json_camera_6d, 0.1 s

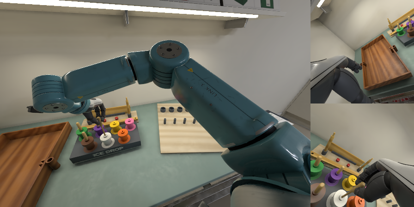R -240 72 441, 0 80 60, 9 -60 80, 4, tips 15 37 124, 24 56 125, 6 55 125. L -485 214 16, 0 84 54, 62 43 -66, 96, tips 15 12 123, 21 -106 124, 4 -106 125. Base. Head -38 33. Camera 503, 0 -84 -54
{"right": {"position": [-0.240, 0.072, 0.441], "rotation": [-0.996, -0.055, 0.075, 0.093, -0.598, 0.796], "gripper": 0.004, "thumb": [0.015, 0.037, 0.124], "index": [0.024, 0.056, 0.125], "middle": [0.006, 0.055, 0.125]}, "left": {"position": [-0.485, 0.214, 0.016], "rotation": [0.788, -0.335, 0.517, 0.616, 0.427, -0.662], "gripper": 0.096, "thumb": [0.015, 0.012, 0.123], "index": [0.021, -0.106, 0.124], "middle": [0.004, -0.106, 0.125]}, "base": [0.000, 0.000, 0.000], "head": [-0.664, 0.575]}

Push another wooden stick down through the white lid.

{"right": {"position": [-0.240, 0.080, 0.446], "rotation": [-0.996, -0.054, 0.075, 0.093, -0.598, 0.796], "gripper": 0.000, "thumb": [0.016, 0.047, 0.121], "index": [0.023, 0.051, 0.123], "middle": [0.006, 0.051, 0.123]}, "left": {"position": [-0.485, 0.214, 0.016], "rotation": [0.788, -0.335, 0.517, 0.616, 0.427, -0.662], "gripper": 0.096, "thumb": [0.015, 0.012, 0.123], "index": [0.021, -0.106, 0.124], "middle": [0.004, -0.106, 0.125]}, "base": [0.000, 0.000, 0.000], "head": [-0.663, 0.575]}
